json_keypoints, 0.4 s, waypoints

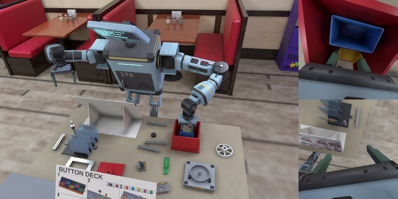R 374 -372 346, 16 7 -98, 42 -91 0, 110. L 362 418 65, 2 0 -100, 3 -100 0, 49. Base. Camera 1412 492 1074, -78 -23 -58, -25 97 -5
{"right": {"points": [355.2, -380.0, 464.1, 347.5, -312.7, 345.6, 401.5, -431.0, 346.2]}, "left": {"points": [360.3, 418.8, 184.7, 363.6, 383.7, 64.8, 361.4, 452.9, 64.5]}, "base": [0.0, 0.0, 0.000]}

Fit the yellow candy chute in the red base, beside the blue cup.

{"left": {"points": [360.4, 418.7, 177.2, 363.6, 388.5, 57.3, 361.7, 447.9, 57.1]}, "base": [0.0, 0.1, 0.000]}
